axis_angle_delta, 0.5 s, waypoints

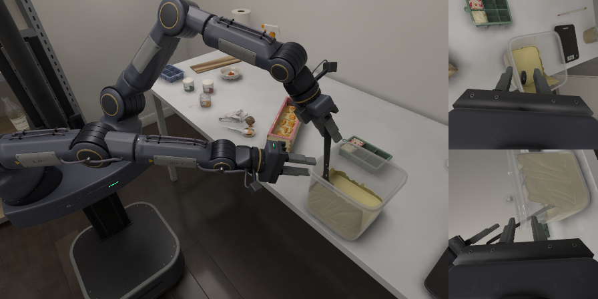R 618 465 157, 63 76 -17, -12 -12 -99, 31. L 612 544 220, 47 35 -81, 87 -34 36, 42. Camera 873 6 654, -60 45 -66, 62 78 -3

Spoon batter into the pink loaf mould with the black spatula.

right position: 0.0 0.0 0.0; rotation: -0.84 0.55 -0.05 0.1; gripper: 2.3
